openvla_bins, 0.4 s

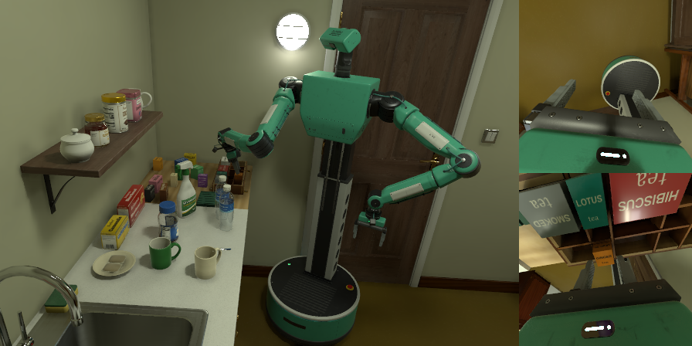R -121 -17 2004, 28 88 38, 3 -40 92, 44. L 499 305 1661, -6 91 41, -87 -24 42, 110. Base. Camera 1804, 6 -91 -41

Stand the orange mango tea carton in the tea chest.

61 103 143 129 119 153 151 128 128 128 128 128 128 255 128 128 128
